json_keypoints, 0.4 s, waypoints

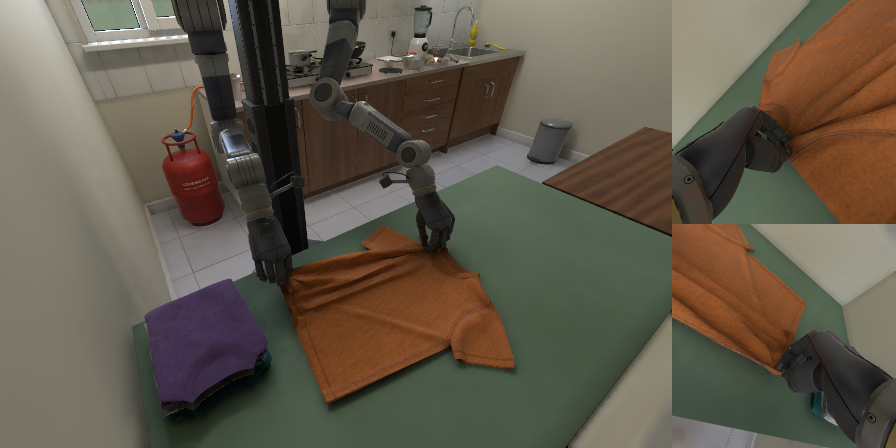R 509 -272 845, -1 1 -100, 99 -13 -1, 0, tips 13 55 118, 21 56 125, 2 61 125, -12 53 122, -28 56 109. L 609 91 816, 1 0 -100, -99 13 -1, 0, tips 16 -44 122, 21 -59 126, 5 -58 125, -12 -52 122, -28 -53 109. Base. Camera 983 -431 1354, -66 43 -61, 56 83 -2
{"right": {"points": [509.4, -272.4, 964.6, 498.8, -270.4, 844.7, 518.6, -273.1, 844.6], "thumb": [13.2, 55.5, 117.9], "index": [21.0, 55.8, 125.1], "middle": [2.4, 60.7, 125.2], "ring": [-12.2, 53.2, 121.7], "little": [-27.7, 55.5, 109.2]}, "left": {"points": [607.9, 91.2, 936.0, 599.0, 92.0, 815.9, 618.9, 89.5, 816.1], "thumb": [16.2, -44.0, 122.2], "index": [20.5, -59.2, 125.8], "middle": [5.2, -57.7, 125.4], "ring": [-12.4, -51.6, 122.0], "little": [-27.9, -53.3, 109.4]}, "base": [0.0, 0.0, 0.000]}

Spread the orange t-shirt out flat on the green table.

{"right": {"points": [511.5, -271.2, 979.5, 499.9, -270.3, 859.6, 519.8, -273.0, 859.3], "thumb": [20.7, 78.1, 102.7], "index": [19.9, 33.7, 114.6], "middle": [4.2, 48.9, 120.1], "ring": [-12.2, 53.1, 121.7], "little": [-27.6, 55.6, 109.3]}, "left": {"points": [607.6, 92.2, 930.4, 597.6, 93.6, 810.4, 617.4, 91.1, 810.4], "thumb": [21.6, -78.7, 100.8], "index": [19.6, -33.3, 113.8], "middle": [5.1, -44.8, 119.1], "ring": [-12.5, -51.5, 122.0], "little": [-27.8, -53.2, 109.4]}}
